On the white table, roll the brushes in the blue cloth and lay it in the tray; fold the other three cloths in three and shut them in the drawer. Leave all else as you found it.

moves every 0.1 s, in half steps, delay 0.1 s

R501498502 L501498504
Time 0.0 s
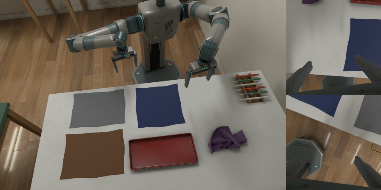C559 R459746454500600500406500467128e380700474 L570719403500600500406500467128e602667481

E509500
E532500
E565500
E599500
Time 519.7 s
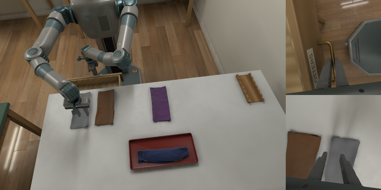C559 R398746365491600499401491490038e342679425 L390794471502599483488517598010e457704441

hold
hold
hold
L496500514504500501500
L496500522
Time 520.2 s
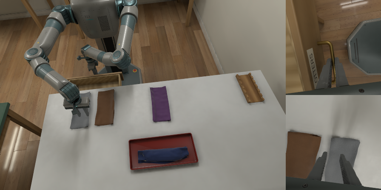C559 R398746365491600499401491490038e342679425 L390794473502599483488517598010e457704441

L494500531
L494500536504500501500
L493500542506502502500
L492500544
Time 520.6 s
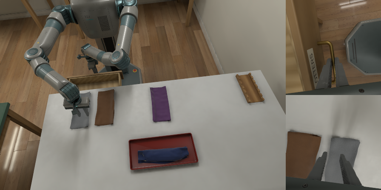C559 R398746365491600499401491490038e342679425 L389794477502599485488515598010e455706442

L492500545506500502500
L492500544506500502500
L492500544
L493500540506502502500
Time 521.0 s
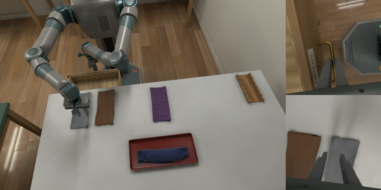C559 R398746365491600499401491490038e342679425 L388794483502599487488513598010e452708443

L493500535
L495500528
L494500521
hold
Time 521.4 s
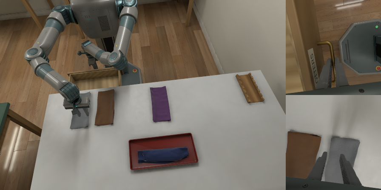C559 R398746365491600499401491490038e342679425 L388794487501599488488512599010e450709443

hold
L497500505502500501500
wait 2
L497500512
L495500517
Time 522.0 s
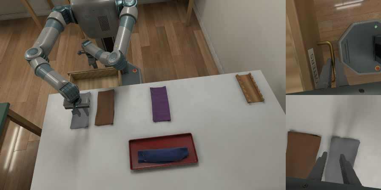C559 R398746365491600499401491490038e342679425 L388794488502599489488511599010e450709443

L495500528504500501500
L494500531
L493500535506502502500
L492500537
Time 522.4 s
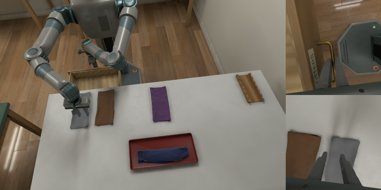C559 R398746365491600499401491490038e342679425 L387794492502599490488510599010e448711444

L492500537
L493500535504500501500
L494500531
L495500528504500501500
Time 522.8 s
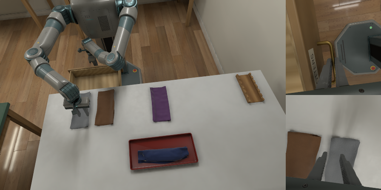C559 R398746365491600499401491490038e342679425 L387794496501600491488509599010e445713445

L495500519
hold
hold
hold
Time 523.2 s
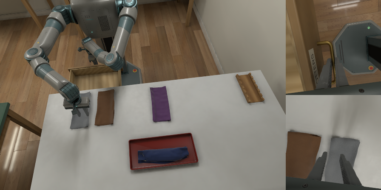C559 R398746365491600499401491490038e342679425 L387794498502600492488508599010e444713445

hold
L497500505501502502510
L497500503501502502504
L499500502502500501507
hold
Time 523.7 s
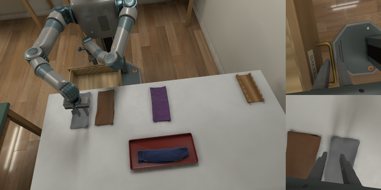C559 R398746365491600499401491490038e342679425 L386795499501600493488507599015e444714445

hold
hold
hold
hold
L501486502
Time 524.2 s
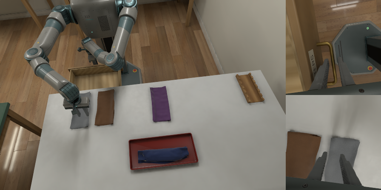C559 R398746365491600499401491490038e342679425 L386795499501600493488507599027e445714445

L501472504
L500454506
L500444508
L500440508
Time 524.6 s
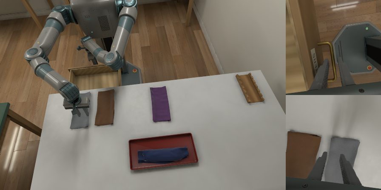C559 R398746365491600499401491490038e342679425 L386789499501600493488507599027e444710445

L500454506
L501474504
hold
hold
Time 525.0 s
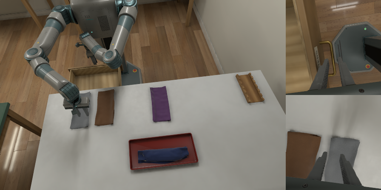C559 R398746365491600499401491490038e342679425 L386784500501600493488507599027e443707444

hold
L501488496510502503500
L502476492520502503500
L505464491524500504500
L504460493524498504500
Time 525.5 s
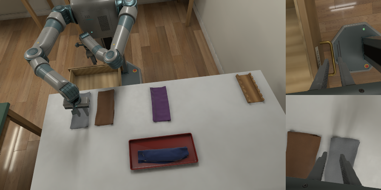C559 R398746365491600499401491490038e342679425 L386782499500600499488501599027e449706443

L503456495520498503500
L502452494516496502503
L501448490514494502500
L502446484513492499500
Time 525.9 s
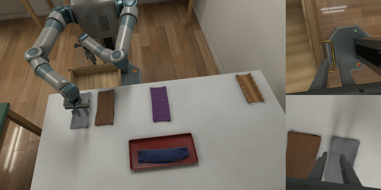C559 R398746365491600499401491490038e342679425 L386775497498599510487490599030e456703441

L505444474513490499500
L507444467509486498500
L507446458504482499500
L507448450501476498503
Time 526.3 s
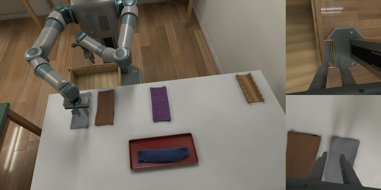C559 R398746365491600499401491490038e342679425 L387766493498599516481484597030e462699440

L508450438499470496500
L510454432497464495500
L510458426497460495500
L512462426497460497500
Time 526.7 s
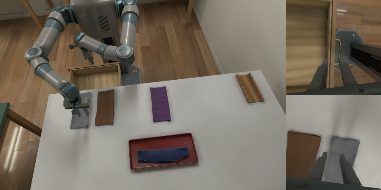C559 R398746365491600499401491490038e342679425 L388758483497599515465485592033e468692440

L510466426495458497500
L511470428494460498500
L510474432494460498500
L510476432494460500500
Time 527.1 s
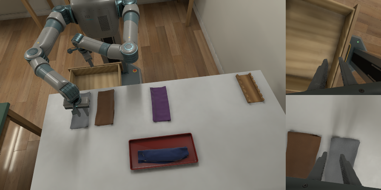C559 R398746365491600499401491490038e342679425 L389753471496599512445487582033e474688440

L508476434494458500500
L508478434493458502500e536476504
L507480436495458503500
L508482434495460505500
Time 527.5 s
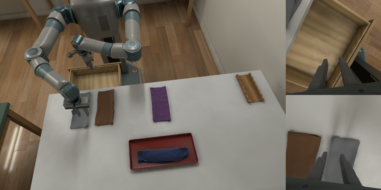C559 R398746365491600499401491490038e342679425 L391750460493599508427489568033e479684440

L507484436495460505500
L507486436495462505500
L507488436497464505500
L505492435497466503500
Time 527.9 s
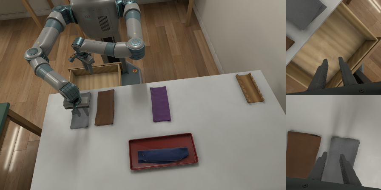C559 R398746365491600499401491490038e342679425 L392747449489599504414489551033e484683441

R502498501 L505496435499466504500
R502500501499500502500 L505500435499466504500
R503504497499500504500 L506504433500468506500
R503508495500500506500 L507506429500468506500
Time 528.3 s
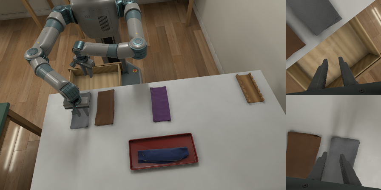C559 R398746365491600499401491490038e343679425 L392747439487599501407487534033e486683441

R504512493500500506500 L505508427500468506500
R505514491500500506500 L505510427501468504500
R503514490498500508500 L505512429501470504500
R503516488498500508497 L504512431501470504500
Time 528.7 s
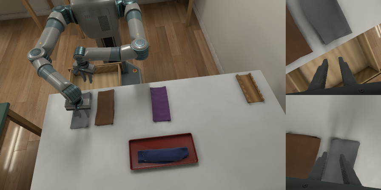C559 R398748363488599499401488490038e347680425 L393749427484599500403484517033e487686442

R505516489497500510500 L503514435500472506500
R505516489500500508500 L503514436500474506500e499512498
R505514489500500508500 L503512443501476504500
R503514490498500508500 L503510449501478504500
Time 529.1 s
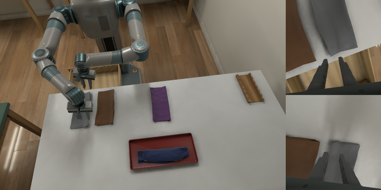C559 R399751361483599498402483490035e354682425 L394751416481598498402481501033e487688442

R502512492498500506500 L501508457501482504500
R502508494498500506500 L501506465501486502500
R503504497
L501500490
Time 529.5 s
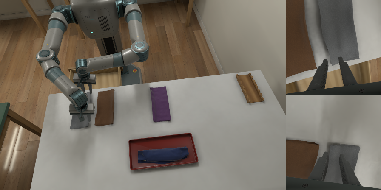C559 R400753359480598498403480490035e358683425 L394753409479598498403479491033e487689441

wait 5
R499498504
hold
hold
R495508505 L497510505
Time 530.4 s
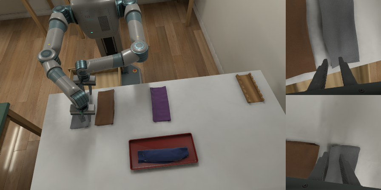C559 R400753359479598498403479490035e358683425 L394753408479598497403479491033e486689441

R494520507 L494522507
R492532506 L491532510
R495536505 L492536508
R497536505 L494536507
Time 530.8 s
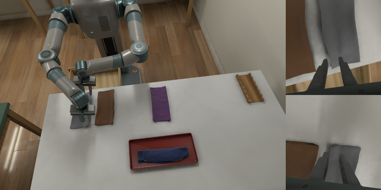C559 R399757359479598498403479490035e357686425 L393756409480598498403479491033e486692441

R498532506 L497532503
R499528504 L499528504
R499524504 L501524502
R499520504 L501520502
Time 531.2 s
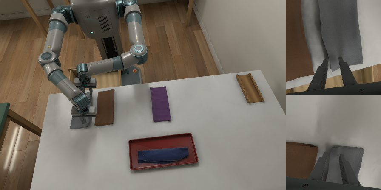C559 R398762359479598498403479490035e357688425 L392762409480598498403479491033e485695441

R501516504 L502516501
hold
L499504502
hold
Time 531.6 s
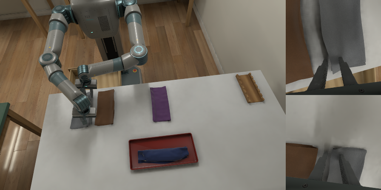C559 R399764359479598498403479490035e357689425 L392764409480598497403479491033e485696442

hold
R498504501500500500495 L498500501499500502497
R497504503500500500491 L495500503499500502493
R493502502
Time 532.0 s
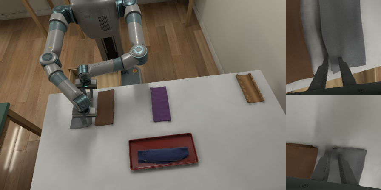C559 R399764359480598498403479490026e357690425 L392764409479598497403479491026e485697442

R491500502500500500496 L493498502500500500497
hold
R491500502499500502495 L494498500500500500496
R489500501 L494498500
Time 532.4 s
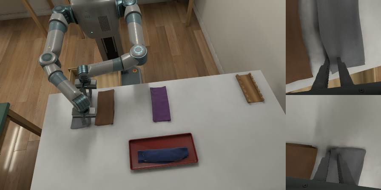C559 R398765359480598498403480490017e356690425 L391765409479598497403479491019e485697441

R491498502499500502497 L494498500500500500495
R491498502
R491498502500500500495 L495498503500500500497
L495496503
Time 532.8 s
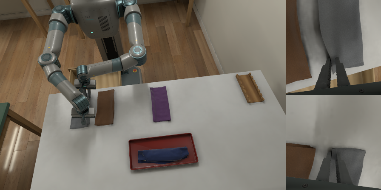C559 R397765359479598498403479490010e355690425 L390765409479598498403479491011e484697441

R493496502500500500497 L493496502500500500497
R495496503
R493498502 L494498500500500500497
R493500502500500500497
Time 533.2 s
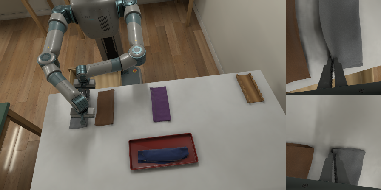C559 R396764359479598498403479490006e354689425 L390764409479598498403479491005e483696441

L496500501
hold
L498502501
R499504504
hold
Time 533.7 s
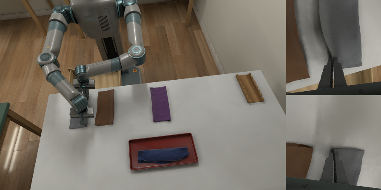C559 R395764359479598498403479490004e354689425 L389764409479598498403479491005e482696441

hold
hold
R499504502
hold
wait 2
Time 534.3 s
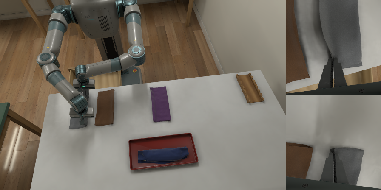C559 R395764359479598498403479490004e354689425 L389764409479598498403479491005e482696441

R499496504 L499492502
R499488504499500498500 L498484501499500498500
R497476503499500496500 L498472501
R497468503 L498466501499500496500e485470496
R497458503502500494500 L498460501501500496490
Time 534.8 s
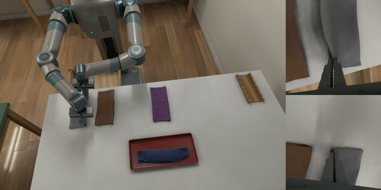C559 R395762359480598498403480490002e352687425 L388761409480598497403480491004e481694441

R495454503 L495456503502500494500
R493452502502500494500 L493452502502500494500
R491450502500500494500 L489450501500500494500
R487448501500500492500 L485448500500500492500
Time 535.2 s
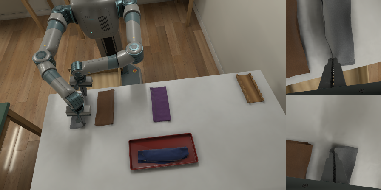C559 R394755359483598498402483490002e349684425 L388755409483599498402483491003e478688440

R483444502500500492500 L484446500500500492500
R481444501503502490500 L483444502500500492500
R483444502502500492500 L483446502500500492500
R484446504502500492500 L484446504500500492500
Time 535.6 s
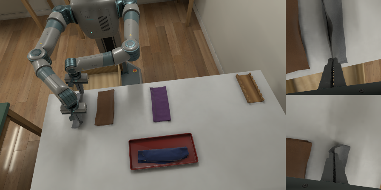C559 R391747358488599499401488490002e344679425 L385746408487599498401487490003e472682440

R486446507500500492500 L486448507500500492500
R487448511500500492500 L487448509500500492500
R488450513 L488450513502500492500
R490456514502500494500 L491456512
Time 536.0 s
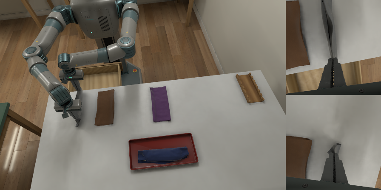C559 R389740359491600499401491490002e341676426 L383739409491600498401491490003e468678440

R492464512 L492464512501500496500
R495478509501500496500 L497476510
hold
R501494504
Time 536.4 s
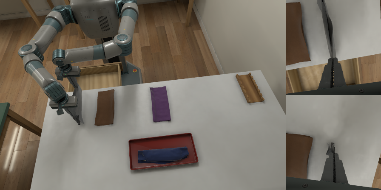C559 R387733360494600500401494490002e337673426 L381733410494600499401494490003e464674441

hold
L501498502
hold
hold
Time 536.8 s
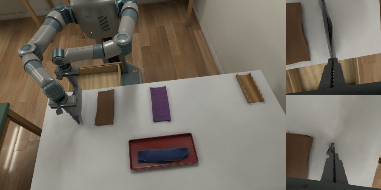C559 R387733360495600500401495490002e336673426 L381733410494600499401494490003e464674441

hold
hold
R503498503
hold
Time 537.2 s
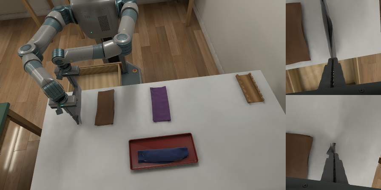C559 R387733360495600500401495490002e336673426 L381733410494600499401494490003e464674441

hold
hold
hold
hold
